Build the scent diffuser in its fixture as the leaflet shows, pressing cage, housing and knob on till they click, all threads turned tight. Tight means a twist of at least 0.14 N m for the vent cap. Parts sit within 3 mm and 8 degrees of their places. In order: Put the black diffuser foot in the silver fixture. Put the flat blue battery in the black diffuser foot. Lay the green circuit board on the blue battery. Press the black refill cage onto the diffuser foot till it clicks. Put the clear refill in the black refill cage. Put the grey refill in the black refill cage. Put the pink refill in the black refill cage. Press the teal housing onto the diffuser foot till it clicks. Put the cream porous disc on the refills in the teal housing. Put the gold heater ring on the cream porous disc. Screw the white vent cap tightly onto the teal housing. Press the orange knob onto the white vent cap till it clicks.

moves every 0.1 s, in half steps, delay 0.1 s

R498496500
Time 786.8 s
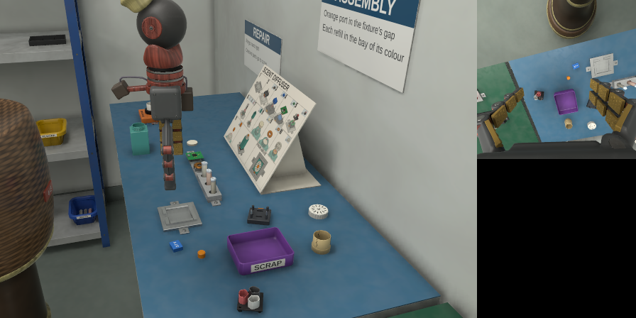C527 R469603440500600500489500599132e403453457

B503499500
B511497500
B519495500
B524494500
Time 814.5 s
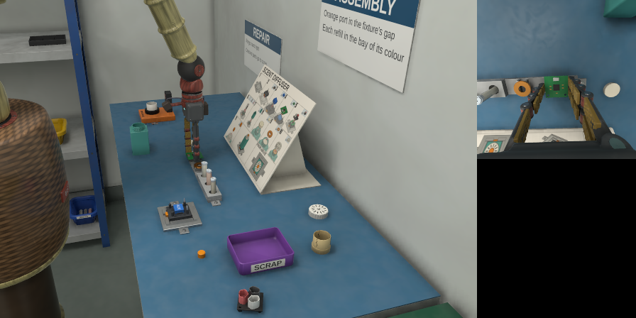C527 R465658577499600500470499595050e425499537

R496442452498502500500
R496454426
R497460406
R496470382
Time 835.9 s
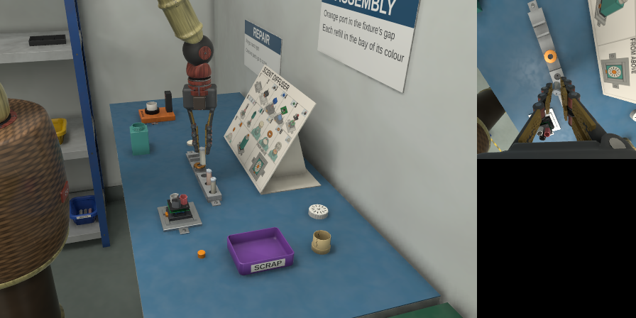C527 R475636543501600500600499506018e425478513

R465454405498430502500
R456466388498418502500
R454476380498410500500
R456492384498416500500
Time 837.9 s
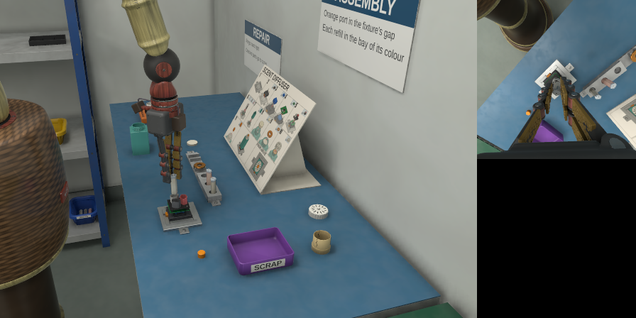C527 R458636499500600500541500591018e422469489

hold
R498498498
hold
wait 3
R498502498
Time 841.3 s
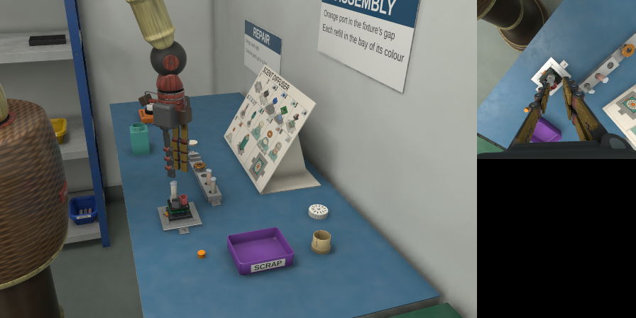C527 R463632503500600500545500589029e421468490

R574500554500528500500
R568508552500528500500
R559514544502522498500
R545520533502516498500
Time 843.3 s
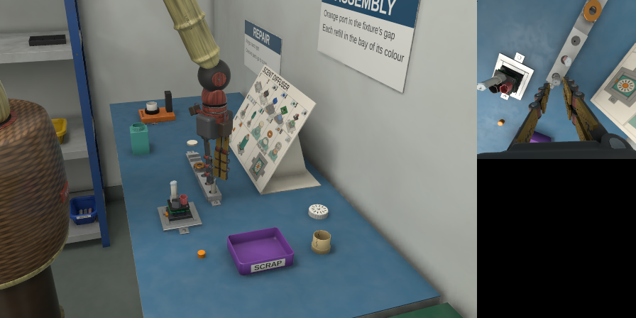C527 R486649519499600499567501574029e438488501

hold
R498502498
hold
hold
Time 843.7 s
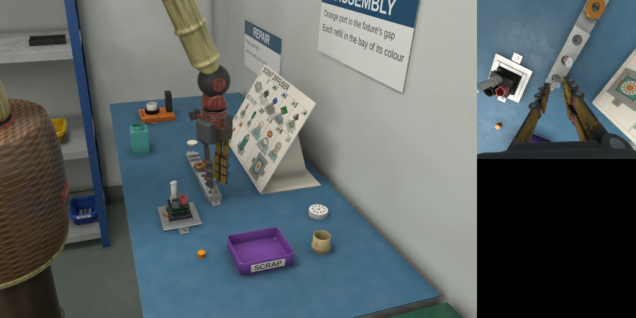C527 R486651519500600500567501574029e439489501

R498496498
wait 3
R498496498500498500486
hold
hold
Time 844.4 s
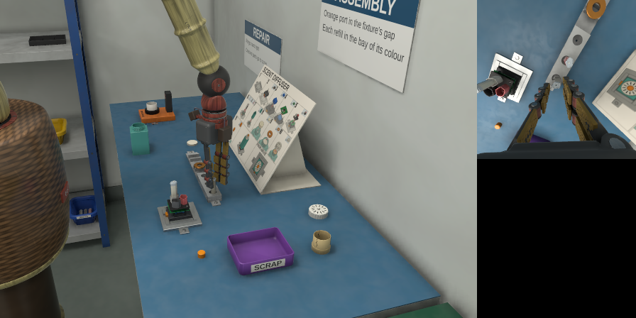C527 R486651519500600499566501575029e439489501

hold
hold
hold
hold
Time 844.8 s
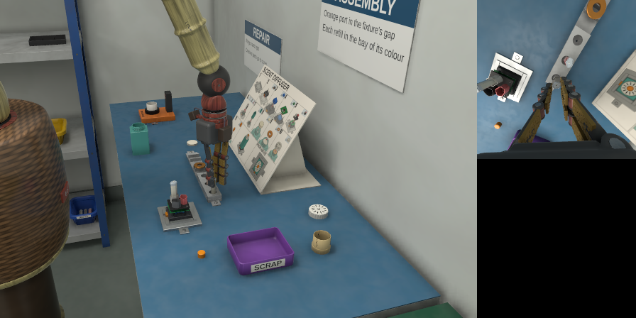C527 R486651519500600499566501575018e439489501

hold
R498496498502500498495
hold
hold
hold
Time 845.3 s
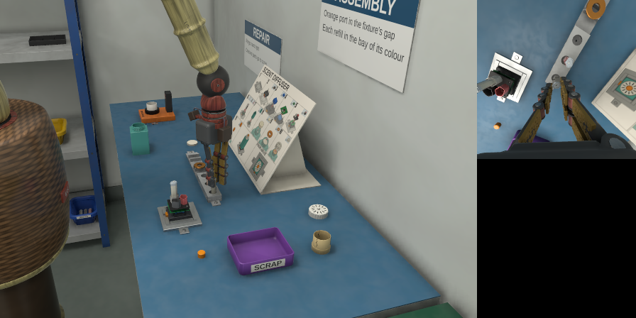C527 R486651519500600500566499575018e438489501

R496474498
R496444498500502500500
R498406498500512500500
R494382494500524502500
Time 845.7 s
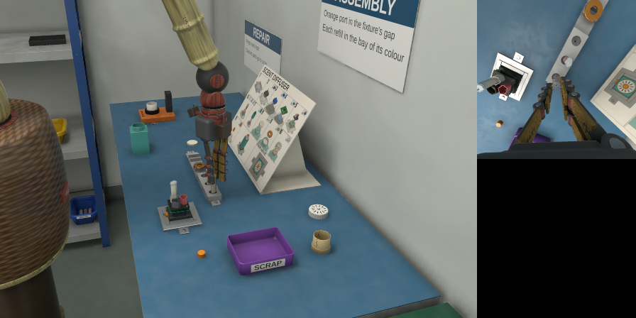C527 R486646519501600500567499575018e436485500

R492366490500536502500
R489362484500542502500
R481364477500550502500
R475366471500554502500
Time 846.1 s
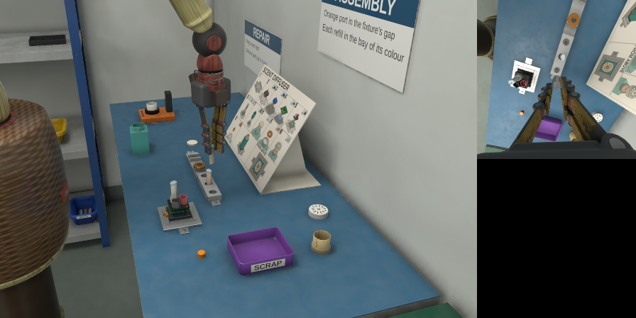C527 R484619517501600501583499556018e420464494

R465372459498558502500
R456384447498558502500
R442416432500558502500
R433456422500556502500
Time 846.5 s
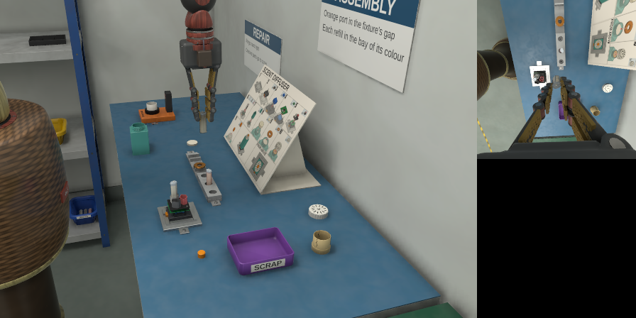C527 R478597510501600500597499524018e407452487

R434514424500556502500
R444564432500556502500
R458606449498554502500
R469622463498552500500
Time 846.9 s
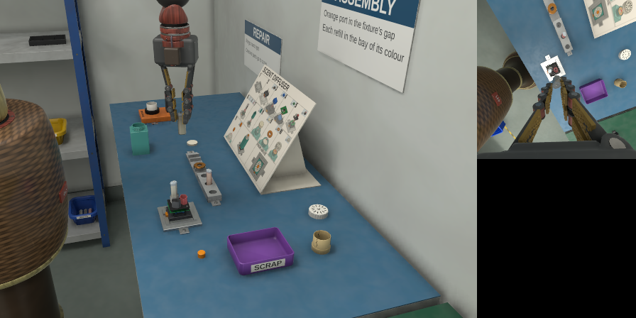C527 R465600495500600501598500481018e402451481

R479628475498548500500
R485624483500542498500
R490606490500530498500
R492584494500520498500
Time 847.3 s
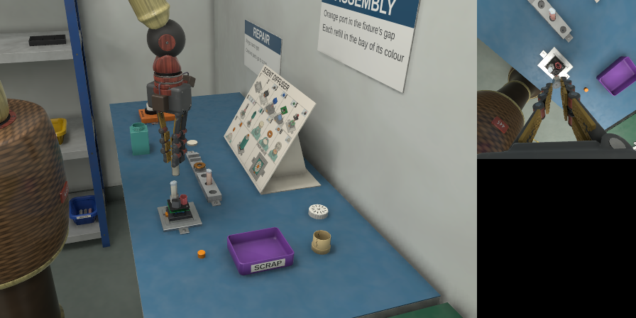C527 R461626490499600500587501452018e418464482

R496548498
R496520498
hold
hold
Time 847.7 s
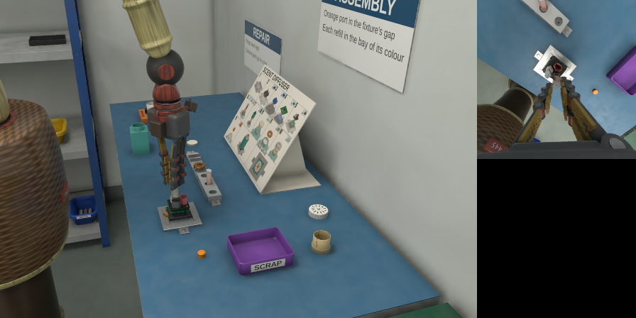C527 R461635490500600499584500446018e422468483

hold
hold
R500502498
R498506498
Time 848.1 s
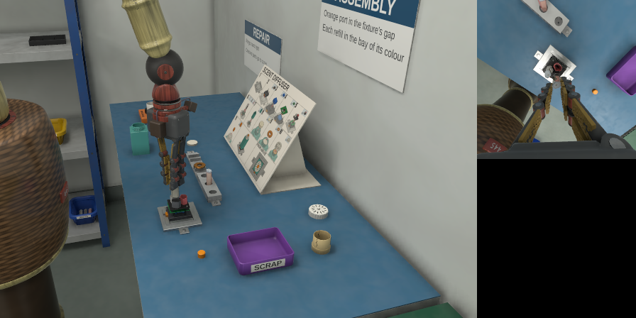C527 R461635490500600499584500446018e422469483

R498506498
hold
hold
hold
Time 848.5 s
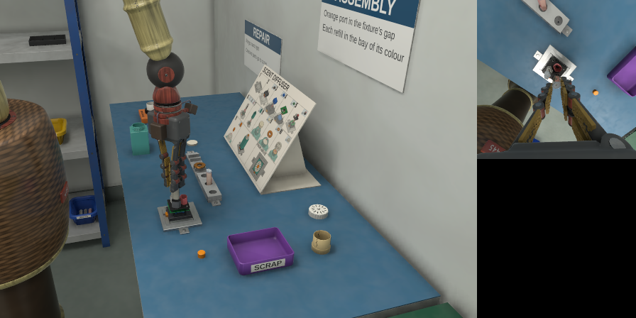C527 R461636490500600499585500447018e423470483

R498500498
R498504498502500500500
R498508498
R498510498
R498510498
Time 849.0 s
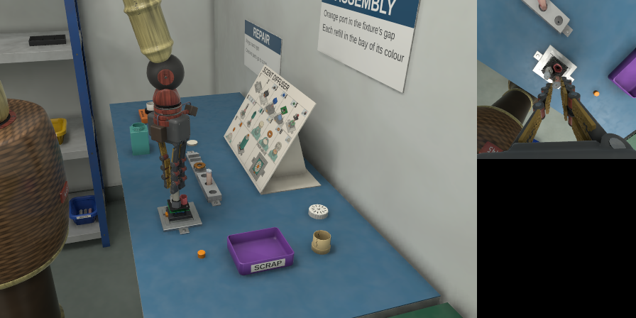C527 R461638490500600500584500447018e424471483

R498510498
R498510498
R498510498
R498506498
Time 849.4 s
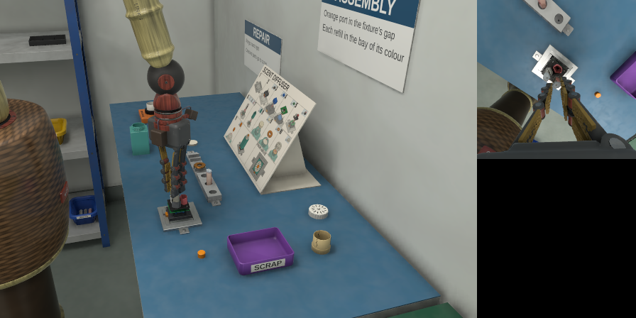C527 R461641490499600500585500447018e425472483

hold
hold
R498498498500498500510
R498498498500498500508
hold
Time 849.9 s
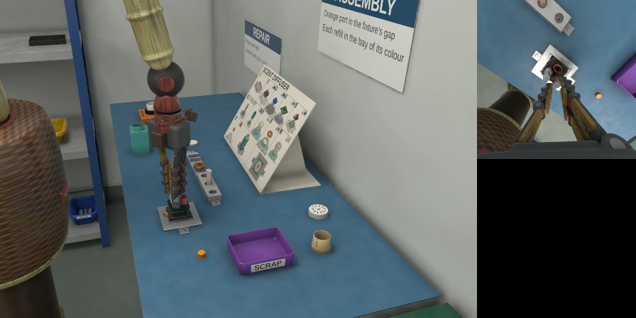C527 R461641490500600500585500447018e426473484

hold
hold
hold
hold
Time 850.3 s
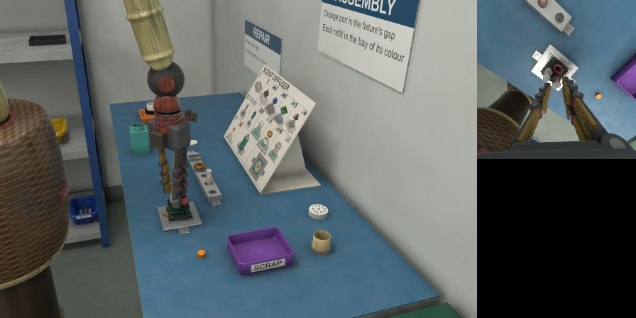C527 R461641490500600500585500447026e426473484

hold
R498474498500502500503
R498452500
R504450508
R503470516
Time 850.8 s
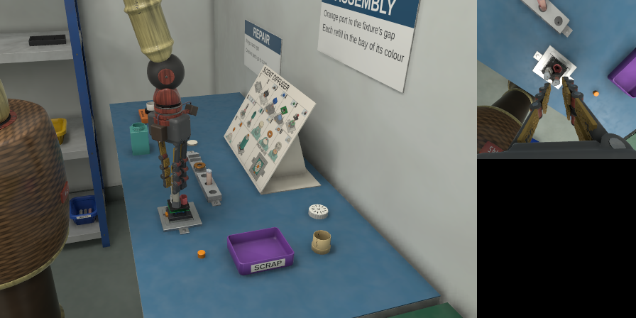C527 R461636490500600500585500447026e423470483

R515484533
R524490549
R532494569
R537496583
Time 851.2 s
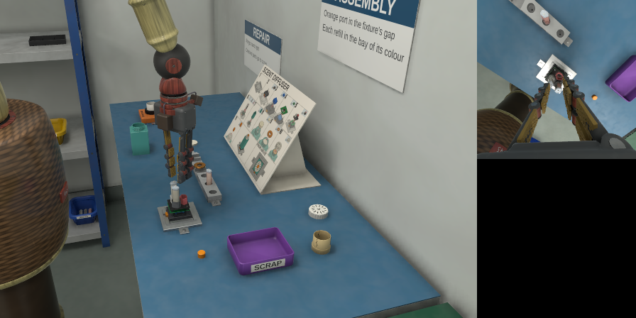C527 R466633500499600500584500446029e422469489

R543500597502500498500
R549504606
R545510602
R541512591
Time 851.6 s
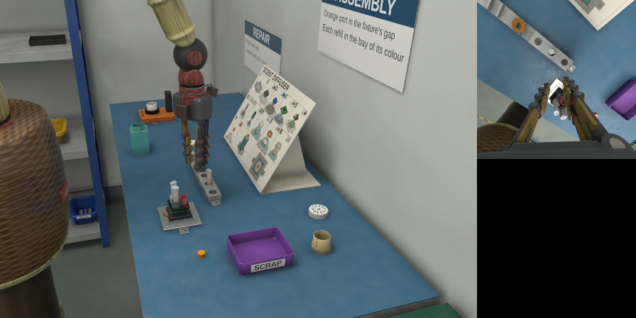C527 R474634518500600500584500446029e425473497

R532514571
R524512555502502498500
R515514535
R507516520
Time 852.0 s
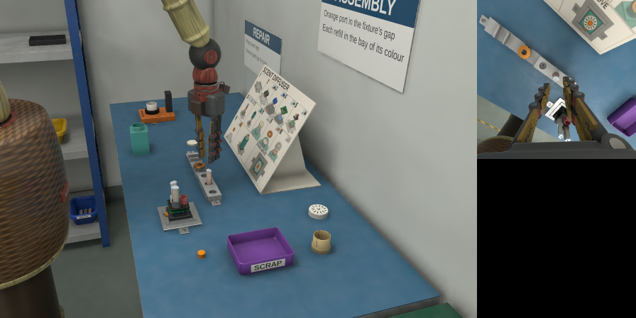C527 R480638533500600500584500446029e429479506

R504512508
R500506502
R500500498
hold
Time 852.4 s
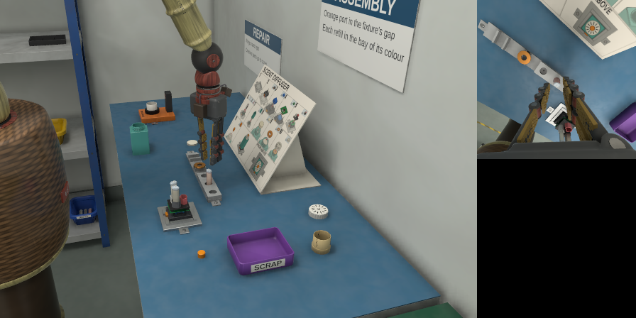C527 R481640535500600500584500446029e430482509

hold
hold
R498512498500492500500
R498528496500488500500
R496538496500490502500
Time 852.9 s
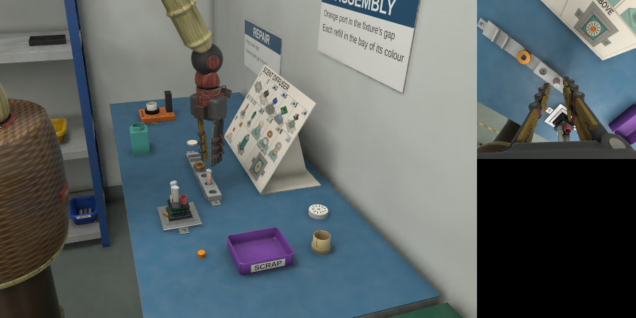C527 R481642535500600500586500449029e431483509

R498534498500496500500
R498528498
R496520498
R498510498
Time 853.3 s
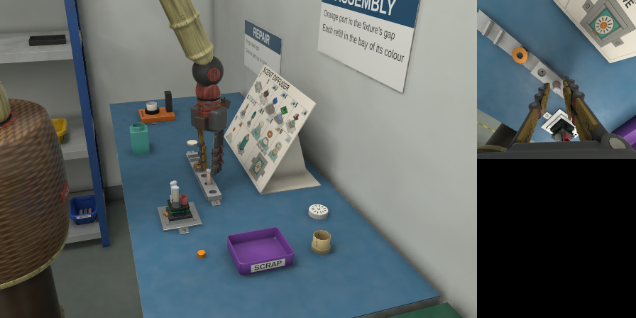C527 R481650534500600500587500451029e434488510

hold
R498500498
hold
hold
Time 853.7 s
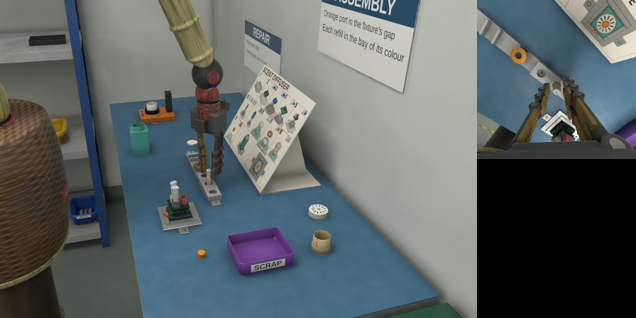C527 R481651534500600500587500451029e435490511

hold
R500496498500500500486
hold
hold
hold
